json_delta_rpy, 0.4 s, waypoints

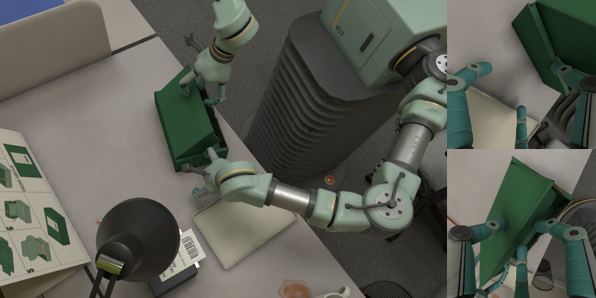R 523 -27 903, 28 -2 -96, -96 7 -29, 47, tips 0 -35 145, 25 16 145, -25 16 145. L 556 170 806, -2 -43 -90, -7 -90 43, 99, tips 0 58 147, 50 -29 146, -50 -29 146. Base. Camera 763 448 1660, -28 -36 -89, -91 39 13

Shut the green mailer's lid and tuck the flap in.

{"right": {"position": {"x": -8.5, "y": 0.5, "z": -17.5}, "rotation": {"roll": -0.2, "pitch": -3.0, "yaw": 0.1}, "grip": 0.44, "thumb": {"thumb_x": 0.0, "thumb_y": -5.1, "thumb_z": 0.8}, "index": {"index_x": 9.8, "index_y": 4.5, "index_z": 1.7}, "middle": {"middle_x": -10.1, "middle_y": 4.5, "middle_z": 1.6}}, "left": {"position": {"x": -1.1, "y": 0.2, "z": -6.5}, "rotation": {"roll": 1.5, "pitch": 0.3, "yaw": 0.0}, "grip": 0.67, "thumb": {"thumb_x": 0.0, "thumb_y": -6.6, "thumb_z": 0.1}, "index": {"index_x": 0.4, "index_y": -0.1, "index_z": 0.0}, "middle": {"middle_x": -0.3, "middle_y": -0.3, "middle_z": 0.0}}}
